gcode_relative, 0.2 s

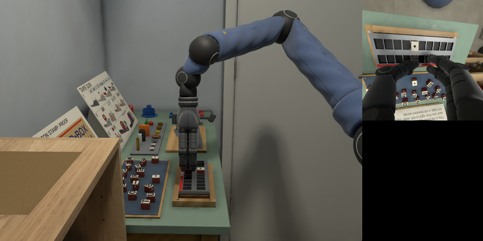R 525 -540 83, 7 16 -98, 38 91 18, 19, tips 0 -20 176, 15 21 178, -15 21 178. Base. Camera 875 384 523, -32 -90 -29, -94 34 -1

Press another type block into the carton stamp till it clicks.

G91 G1 X0.3 Y-0.6 Z-2.8 A0.0 B0.0 C0.0 S21.4
M100 (thumb) 0.0 -1.3 0.5
